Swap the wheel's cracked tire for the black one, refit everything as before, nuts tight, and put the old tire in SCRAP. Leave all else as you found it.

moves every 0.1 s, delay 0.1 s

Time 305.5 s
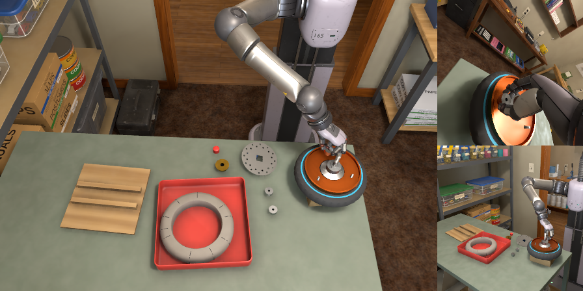C554 R580714401499600499586501449017t512524604i520554605m506554604r491536548e507646459

R502500502501543499500
R502500502500547500500
R502500501500554500500
R502500501499562500500
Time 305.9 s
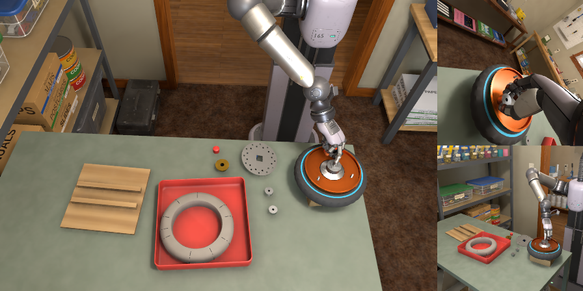C554 R580714401499600501553501415017t511525604i520553605m506555605r491536548e516631460

R502500501498569500500t505517495r500501499
R502500501498574500500
R502500501499576500500e554505481
R502500501499577501500
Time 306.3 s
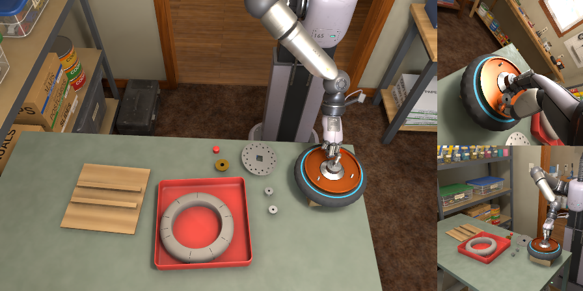C554 R580714401500600501486501401017t512525604i521554605m506555605r491536547e528628456

R502500501500577501500e552520481
R503500501500577501500
R503500501500577500500e543531484
R503500502500569500500t503511497i499495499m499495498
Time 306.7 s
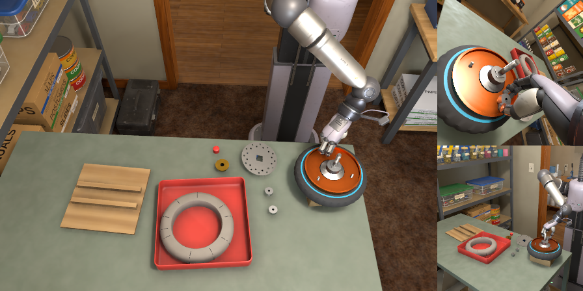C554 R580714401500600499417500444017t512524604i520553605m506555605r491536547e544633451

R503500502501549500500t501502500i500499500m500499500
R503500502501520500500t500499500i500501500m500501500
R502500502501484500500t500497500i500502500m501502500e494494502
R502499502501455500500t501496500i500503500m500503500
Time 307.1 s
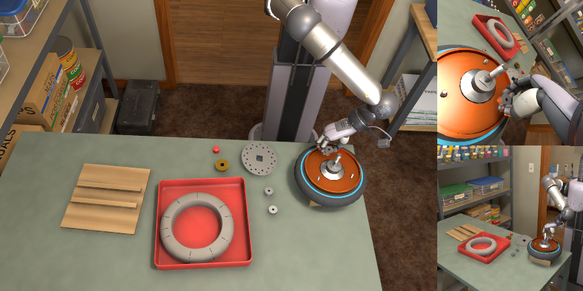C554 R580714401500600499400500500020t512523604i521555605m505556605r491536547e553640448

R501498502501437500500e467475511
R501498503501429501500t500498500
R501499503500426501500t500499500i500502500r500499502e453479515
R501499503500426500500i499502500r500499504
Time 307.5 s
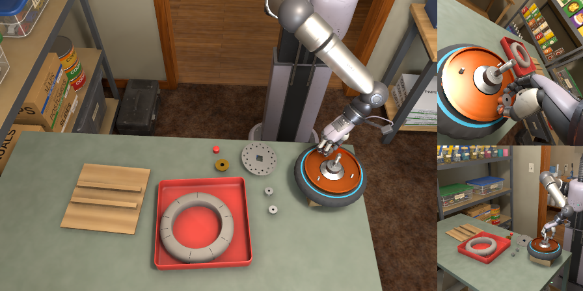C554 R580714401500600500415500447026t512520604i521558605m506559605r491536547e545633450

R501499503500426500500r500499504
R500499502500426500500r500499505e444497518
R501499502500425500500r500499504
R500499502500429500500r500499504
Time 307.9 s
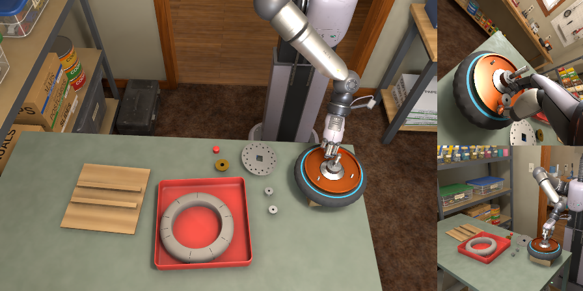C554 R580714401500600500480500402027t512519604i520559605m505559605r492535551e529629455

R500499502500440500500
R501499501499450499500e487498508
R502498499499458499500
R502498498499461499500
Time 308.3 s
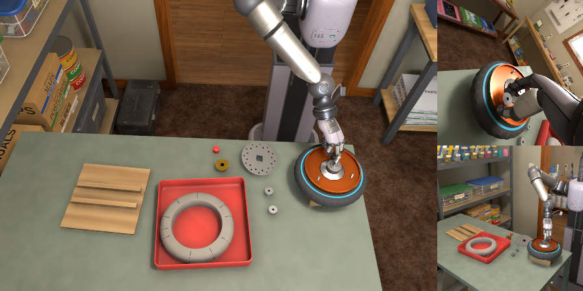C554 R580715402499600501547502412027t512519604i520560605m505560605r492534555e519629460

R501499498499462500500
R500499499499457500500
R499499500499452500500
R500499501500445499500
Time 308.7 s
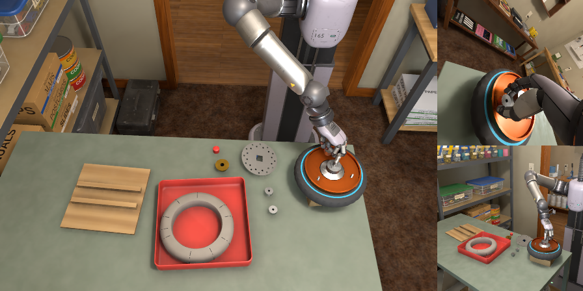C554 R580714401499600501579501439027t512519604i520560605m505560605r492534555e511639459

R500499501500438499500
R501499501500431499500
R502499501500427499500e542531472
R503499501500425498500t500505500i500495500m500495500
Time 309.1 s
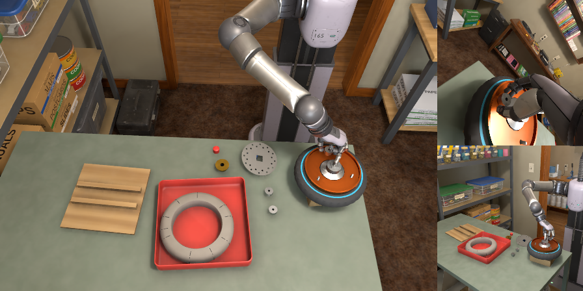C554 R579714401498600500600502497027t512519604i520560605m505559605r492534555e511655454

R503499501501424499500
R502498501501431499500i500494500m500495500
R502498502501450499500t500501500i500498500m500499500
R501498502500477500500t500508498i499496499m500497499r500500499
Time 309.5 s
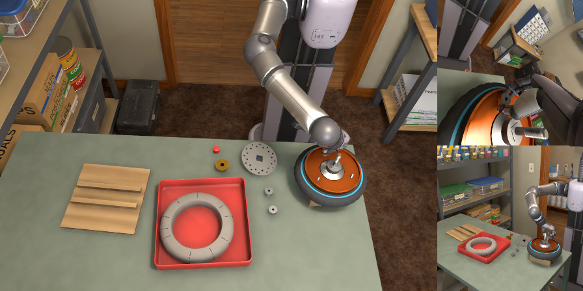C554 R580715401500600500571501570020t513522605i520556606m505555605r492534555e529661445

R500499502500514501500t501516495i499493497m500494497r500500497e484501504
R499499502499544501500t501518494i499492497m499494497
R499498502499564501500t502519493i499492497m499494497
R500498503499573500500t504518494r500500498
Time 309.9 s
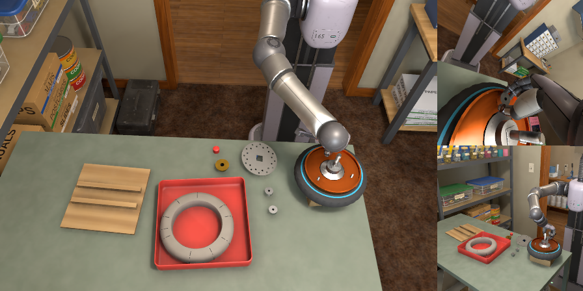C554 R580715401499600500569500573017t511524604i520555605m505553604r492534553e530662445

R500498503500576499500i499491498r500500498
R501498503500576498500r500500498e452473531
R502498503500571498500r500500498
R503498504499566498500
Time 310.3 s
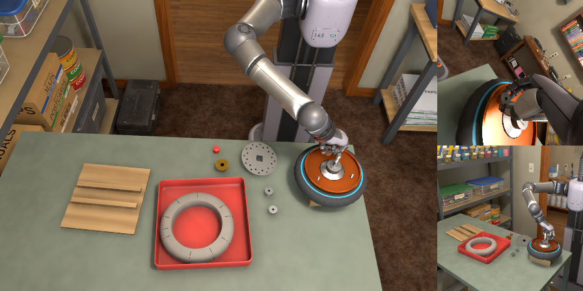C554 R579715401498600500600502502016t511525604i521555605m504553604r492534551e512656454

R503498504499557498500i498490497r500501498
R504498504499550498500e532428511
R504498503499543498500e554425509
R503498503499536499500t507518494i498492497r500501499e565430509
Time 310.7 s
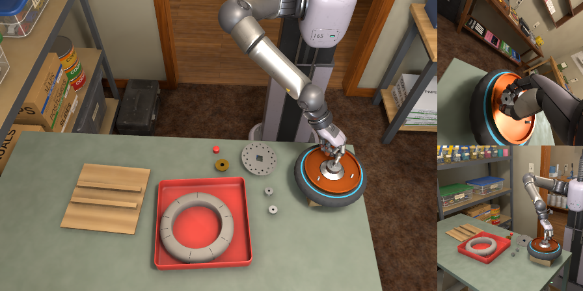C554 R580715401498600500580501440016t510524604i520554605m504553604r492535549e511639459

R502498503500532499500e554451508
R502498503500529499500
R502498503500529499500
R502498503500540499500t509518494m501494498r500501499
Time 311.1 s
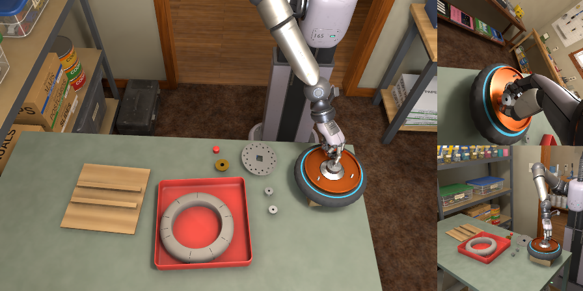C554 R580715401499600500553501415017t509524604i519554605m504553604r492536548e527622461

R503498502499554500500
R504498502499567500500
R505498502499573500500
R505498501498576500500
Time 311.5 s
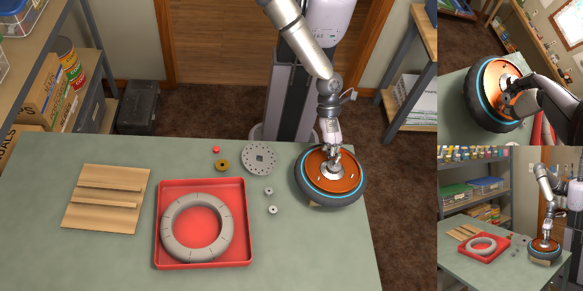C554 R579715401499600501504501400017t512524604i520555605m505553604r492537547e532622459

R505498501499576500500
R505498500499577500500e549520485
R504498500499577500500e543528484
R504498500499577500500e537534483
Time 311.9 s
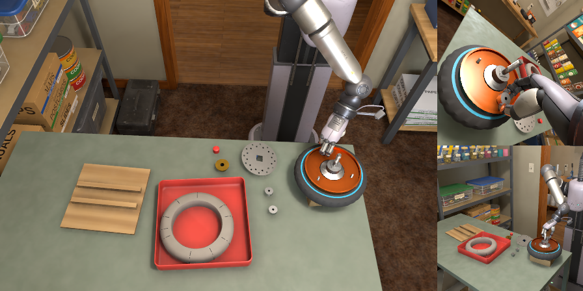C554 R579715402500600500430500429017t512524604i520555605m505553604r492537547e548625455

R504498499499575501500t505515496m500494498e531538484
R504498499500559501500t502506498i500496499m500498499
R503498499500538500500t500499500i500501500m500501500
R502498499500519500500t500498500i500501500m500501500
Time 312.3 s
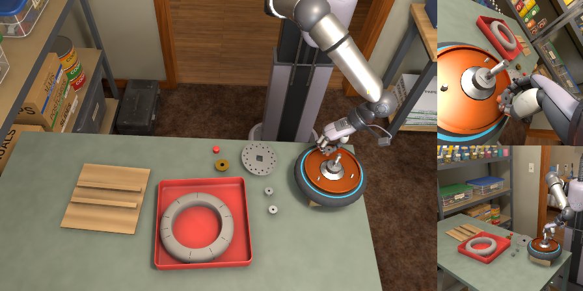C554 R580715402500600500400500500018t512525604i520556605m505554605r492537547e559636450

Rt500496500i499502500m500502500
hold
hold
Rm500500499
